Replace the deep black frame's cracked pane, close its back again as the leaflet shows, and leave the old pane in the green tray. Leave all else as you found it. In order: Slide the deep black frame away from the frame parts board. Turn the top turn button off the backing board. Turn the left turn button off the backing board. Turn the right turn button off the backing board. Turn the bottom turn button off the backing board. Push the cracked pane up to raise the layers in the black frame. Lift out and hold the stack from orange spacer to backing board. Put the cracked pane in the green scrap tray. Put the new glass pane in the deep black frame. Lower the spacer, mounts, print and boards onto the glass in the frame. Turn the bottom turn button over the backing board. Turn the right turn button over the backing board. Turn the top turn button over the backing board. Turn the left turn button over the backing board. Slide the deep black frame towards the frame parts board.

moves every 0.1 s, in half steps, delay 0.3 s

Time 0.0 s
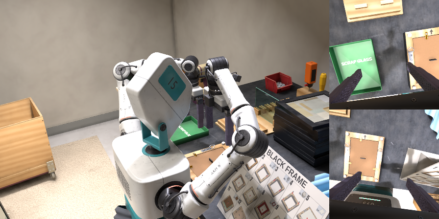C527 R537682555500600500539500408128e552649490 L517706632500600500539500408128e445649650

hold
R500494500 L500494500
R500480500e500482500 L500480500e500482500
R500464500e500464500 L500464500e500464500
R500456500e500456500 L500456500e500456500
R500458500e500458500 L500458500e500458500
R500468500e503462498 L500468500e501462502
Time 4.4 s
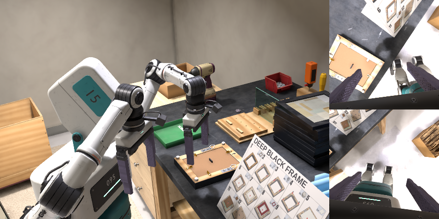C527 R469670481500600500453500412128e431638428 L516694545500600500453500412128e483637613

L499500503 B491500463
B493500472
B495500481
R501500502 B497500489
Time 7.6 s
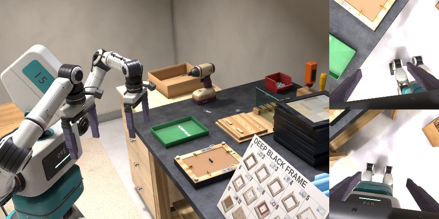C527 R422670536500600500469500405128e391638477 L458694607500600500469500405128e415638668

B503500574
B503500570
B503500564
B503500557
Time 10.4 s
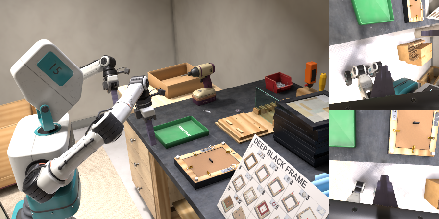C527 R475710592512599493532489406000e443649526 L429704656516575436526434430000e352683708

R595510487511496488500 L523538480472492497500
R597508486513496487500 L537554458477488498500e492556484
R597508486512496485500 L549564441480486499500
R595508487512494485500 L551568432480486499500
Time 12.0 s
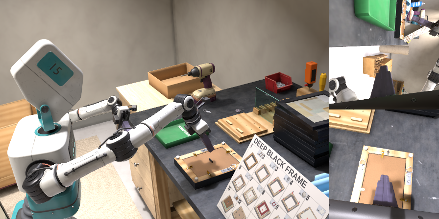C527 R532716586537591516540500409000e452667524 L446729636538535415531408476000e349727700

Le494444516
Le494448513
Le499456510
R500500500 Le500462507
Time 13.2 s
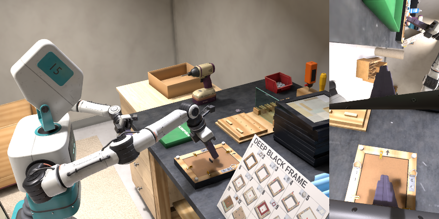C527 R536726587537591516540500408000e454673528 L451736626545528415534407487000e349707707

R423502464 L541536410475476502500
R415506463 L543534409473474503500
R415506463 L542530412472474502500
R416508464 L541528413473474499500
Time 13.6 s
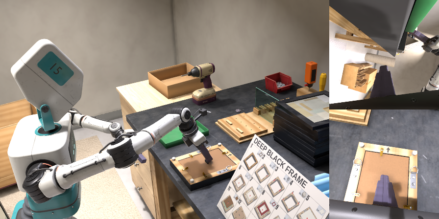C527 R528727583540590517540500408000e454668516 L459745610556516419536407506000e354725702

R419508465 L537522415473478496500
R426508468497498507500 L534518422471484493500e478622356
R447508478 L528514431473488489500e454616319
R472506487 L525508440477492487500e454584312
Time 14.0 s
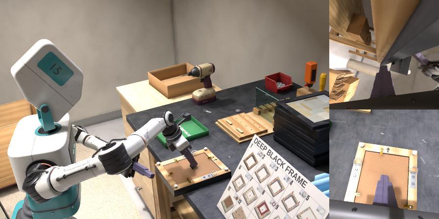C527 R512727576540590517540500408000e450662499 L468751591570500429533411532000e362745690

R489496495 L522506450481494486500e470548332
R501478502 L516504458484496487500e487522369
R508468504 L510500472488498489500e499508416
R505480504 L504498488494500494500e503502464
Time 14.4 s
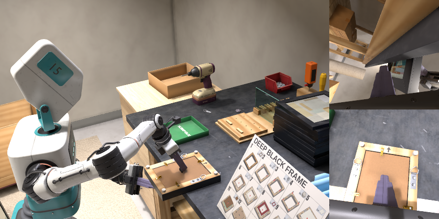C527 R503728572538591517540500408000e447660492 L475753577575481436522417551000e356768653

L501500497
hold
hold
R532502512497500509500 L501498494505504504500
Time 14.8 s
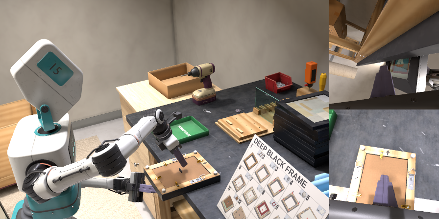C527 R503723573537591516540500408000e447659493 L476753572574471439515419557000e354771633

R563504526494500516500 L502498489509506506500
R569508531493500519500 L504498488513506508500
R560504525495500518500 L503496483517506511500
R544508519496500512500 L506492479517502511500
R521522513 L507488478516496509500e611442628
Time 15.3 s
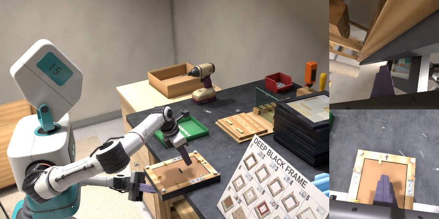C527 R510723575531594514540501408000e450661501 L477753570573475436519418554000e357771638

R504524509 L511492483514488507500e618434604
R496512519 L515502490511480505500e576460538
R497502531500500500500 L514502488504478499500e526502481
R507500529 L511496488497478495500
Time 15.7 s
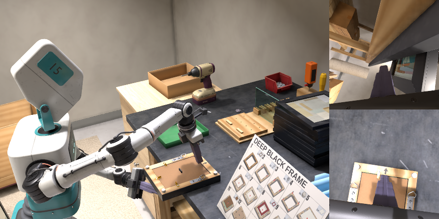C527 R519726580521597511540502409000e453668518 L478751565574488433525414544000e373764662

R512500521 L512496492491478489500
R506500513 L511494495486482486500
R503492508 L509498496483488485500
R499480503 L507498496480494484500
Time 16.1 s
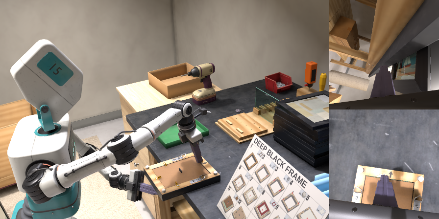C527 R520728584521597511540501408000e453670525 L481751563584489447517413546000e379764657

R483474499499500503500 L503494493479498483500
R448486491495500511500 L502492492478504481500
R421500486491500516500e496474469 L501494494479510483500
R410504483491500518500e496472472 L499496496480514484500
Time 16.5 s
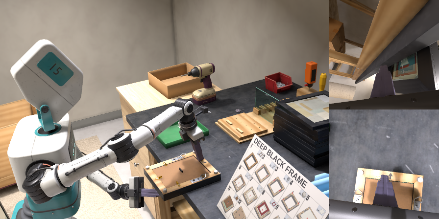C527 R520726586521597511540502409000e453669526 L483750562586475456504418556000e377767649

R408504484489500519500 L499496496482514483500
R408504484490500521500 L498496494482516483500
R422508487491500518500 L497496495483518485500
R456520491495500511500 L497496495484520487500
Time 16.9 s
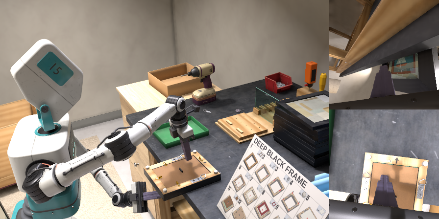C527 R505724584512599506540501408000e452664520 L483749561579456457497428569000e387763650

R481524496 L498496497485518488500
R479516494 L499496498489514491500
R469504497 L499498498494510494500
R471498507
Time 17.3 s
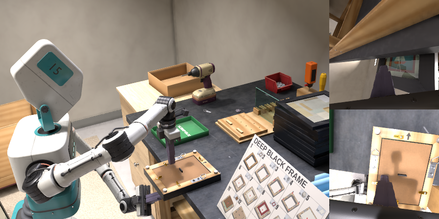C527 R490727581501600500540500408000e451662516 L482748560567442454499438578000e396760648

R480498513
R489498509
R497494502
R502480499 L500500500
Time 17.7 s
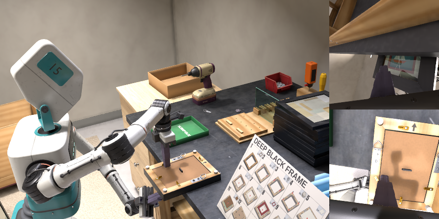C527 R485729581500600500540500408000e451662513 L482747559560436452503442581000e400758645

R505476482
R508486447 L500500500499500498500
R515496418e494494430
R517500407
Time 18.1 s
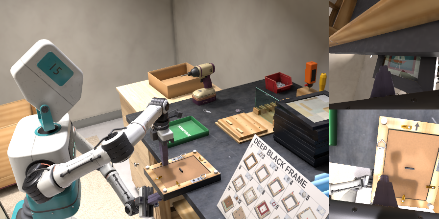C527 R484726582500600500540500408000e451661514 L482747559560436452503442581000e400758645

R516502408
R516502408
R513508422
R507520460
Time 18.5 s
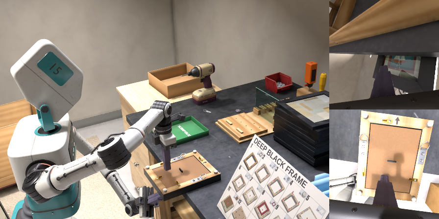C527 R486725566500600500540500408000e449660501 L482747559560435453502442582000e400758645

R509524492
R522514504
R531504503
R527500494e503498512
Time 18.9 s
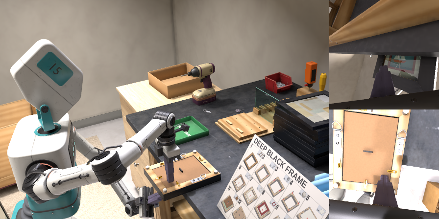C527 R489727551500600501540500408000e447663488 L482747559560435453502442582000e400758645

R518498488
R511498491
R503492498
R499480503
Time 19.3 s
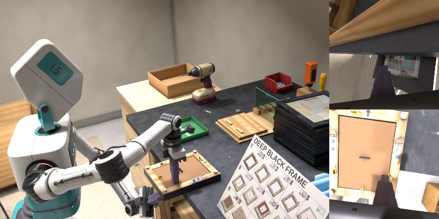C527 R494729551500600500540500408000e449664491 L482747559560435453502442582000e400758645

R488474515
R458486542
R433498566
R427502575
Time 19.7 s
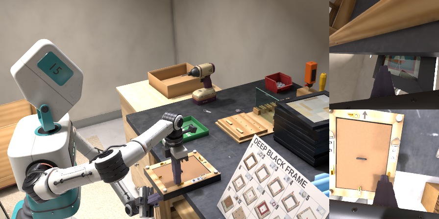C527 R495727550500600500540500408000e449663491 L482747559560435453502442582000e400758645

R438506563e498484530
R469520533
R494524502
R504516478
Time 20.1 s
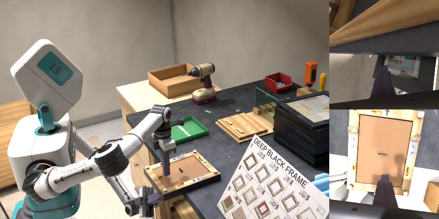C527 R483725562500600500540500408000e449660496 L482747559560435453502442582000e400758645

R503504469
R493500471
R487498480
R491498489
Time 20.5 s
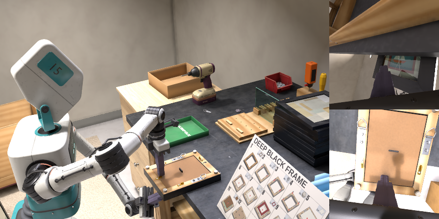C527 R480729565500600500540500408000e449660496 L482747559560435453502442582000e400759645

R493494497
R501480502
R503472501
hold
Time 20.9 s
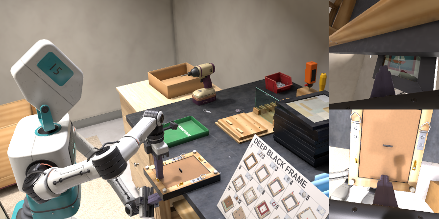C527 R478728560500600500540500408000e447660491 L482747559560435453502442582000e400759645

R500496500
hold
hold
R502496496513510501514 L509482503502498496500
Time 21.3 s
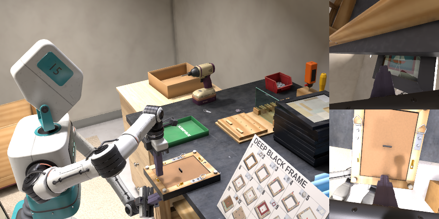C527 R478724560500600500540500408000e447659492 L482747559560435453502442582000e400759645

R503490491526518502508 L519468507503496493500
R501488487529520504500 L515476504
R501486490529518504500e478516438 L506492501
R503486491530520502495
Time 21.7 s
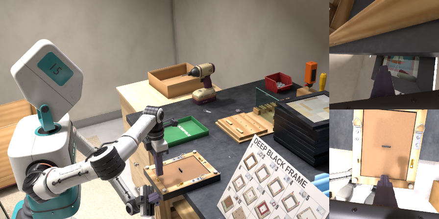C527 R479723559500600509534509406008e446661486 L484744560559434453499441581000e401758645

R505486489530520502506
R505486489529520504500
R503484491529518504500
R502484489529518504500
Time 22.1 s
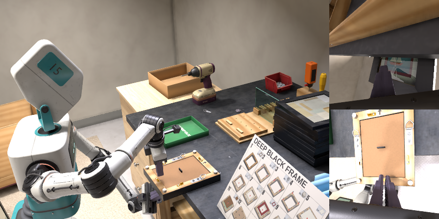C527 R479721557500596529521528406007e442664475 L485743560559434453499441581000e402757646

R504484488528520503505
R506484487528520503500
R506484487529520504503
R506484487529520504500
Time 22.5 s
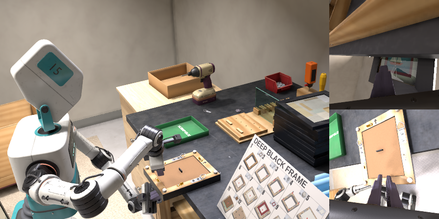C527 R480717555503587549507549413017e435670463 L485743560559434453499441581000e402757646

R506482487530518502503
R506482487530518502500
R506482487528520503503
R506482487529520504500
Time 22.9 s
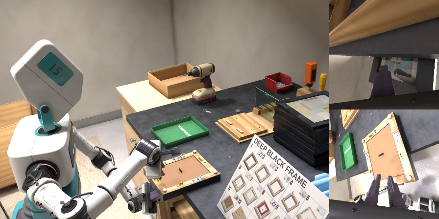C527 R481714552511574566493567426023e427678453 L485743560559434453499441581000e402757646

R507482486529520504500
R506482484530520502500
R506482484530518502505
R506482484529518504500
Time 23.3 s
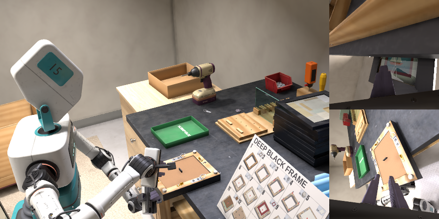C527 R483710549520558579481581445026e417684445 L485743560559434453499441581000e402757646

R508482483529520504503
R508480483530520502500
R506482484527518501500
R503490491516510502500
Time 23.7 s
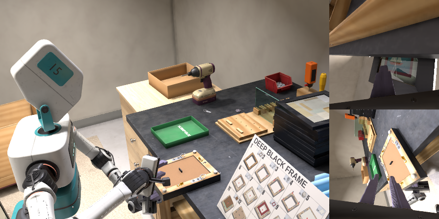C527 R484705545532540586472591468034e407690440 L485743560559434453499441581000e402757646

hold
R502500499
R502500499500500500500
hold
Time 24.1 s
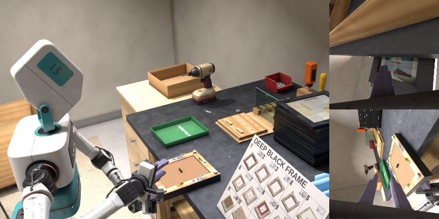C527 R485703543540526588469594486034e399693437 L485743560559434453499441581000e402757646

hold
R494510506 L509482503499496498500
R490520514 L517462508496492498500
R488524515500498500500 L517450508491492497500
R487526516 L512448507489492495500
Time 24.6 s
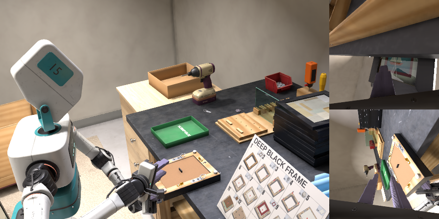C527 R485703543540526588469594486034e399693437 L485743560559434453499441581000e402757646

R487526516 L512448507488492493500
R488524515500498500500 L513458506487492494500
R488524515 L512464504485492496500
R490522514 L511466505487492494500
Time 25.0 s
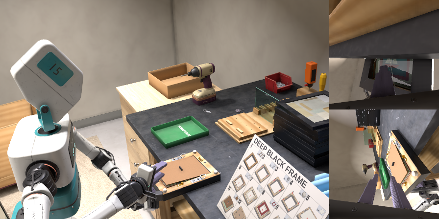C527 R483707546540526588469594486034e399693437 L488733561559430460493446584000e403757644

R494514509 L507478503
R498506504 L504492502497498499500
hold
R500500500
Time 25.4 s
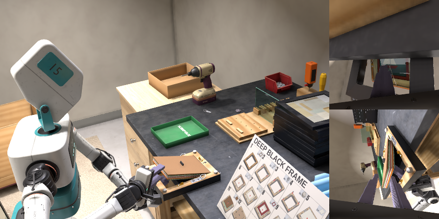C527 R480713549539526588469594486034e400694437 L490725562558424471485455588000e404757638

R503500501
R512500507501498502500
R519500514499498503500
R518502512
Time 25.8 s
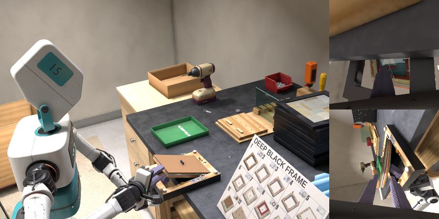C527 R480713549539526588469594486034e400694437 L490724563558423472485456588000e405757637

R512504507
hold
R503500501 L500502500
L497518499505504504500
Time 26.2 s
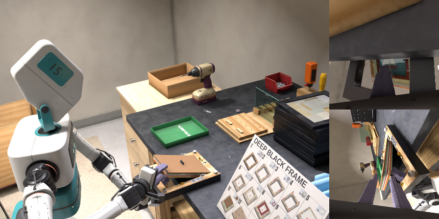C527 R484714552537527589468594485034e405693439 L490724563558423472485456588000e405757637

L494534499509506506500e498496523
L494532499509506503500e499496520
R500500500 L496520498507504503500e499500513
L497510499
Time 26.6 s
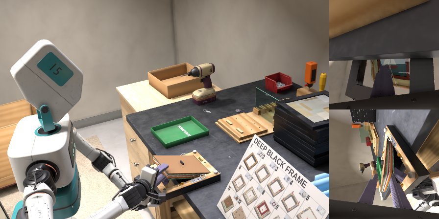C527 R484714552538527589468594485034e405693439 L490727562559425469487453587000e404757638

hold
L499500498
hold
R503500501
